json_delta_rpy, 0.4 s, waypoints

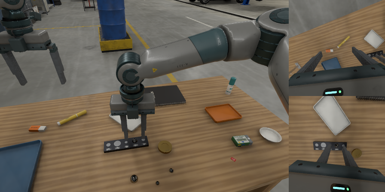R 505 10 47, 0 0 -100, 0 -100 0, 48. L 643 331 198, 0 0 -100, 0 -100 0, 128. Camera 143 -3 489, 80 -5 -60, -6 -100 0

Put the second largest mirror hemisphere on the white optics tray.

{"right": {"position": {"x": -0.2, "y": 0.2, "z": -22.7}, "rotation": {"roll": 0.1, "pitch": 0.2, "yaw": 0.1}, "grip": 0.22}, "left": {"position": {"x": -0.2, "y": -0.5, "z": 0.2}, "rotation": {"roll": 0.1, "pitch": -0.1, "yaw": 0.0}}}
